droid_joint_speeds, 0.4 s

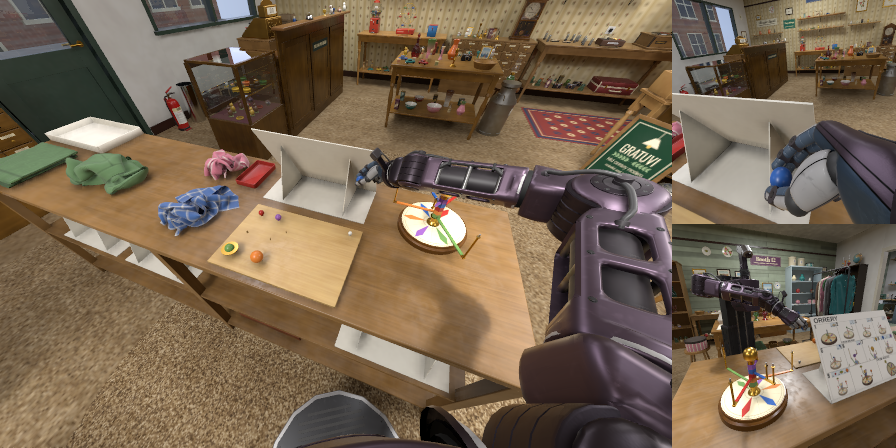R joints 94 53 -106 96 45 -33 117, 634 -174 213, 35 62 -71, 87 -48 1, 16, tips 13 24 104, 20 52 105, 5 54 105, -9 36 48, -18 35 43. Torso joints 690. Base. Head -10 47. Camera 130 -16 591, 67 -12 -73, -17 -98 0

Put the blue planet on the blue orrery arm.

[0.20, 0.33, -0.25, -0.25, 0.39, 0.24, -0.37, 0.99, 0.000, 0.000, 0.000, 0.002, 0.002, 0.003, 0.000, 0.000, 0.000, 0.000, 0.000, 0.000, 0.000, 0.000, 0.000, -0.011, 0.000, 0.000, 0.000, 0.00, 0.00]
